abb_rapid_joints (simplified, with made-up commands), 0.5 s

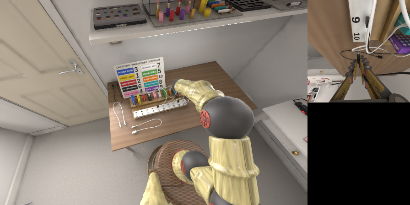R joints -5 -25 79 80 -52 51 114, 518 -128 101, 18 -60 -78, 95 30 -1, 9. Torso joints 126. Base. Camera 43 192 821, 51 0 -86, 1 -100 0
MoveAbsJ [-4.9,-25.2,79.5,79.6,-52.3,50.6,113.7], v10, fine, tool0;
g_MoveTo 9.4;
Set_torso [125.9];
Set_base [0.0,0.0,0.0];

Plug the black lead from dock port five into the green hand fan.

MoveAbsJ [-5.9,-22.1,83.7,76.9,-56.1,49.4,120.5], v100, fine, tool0;
g_MoveTo 0.0;
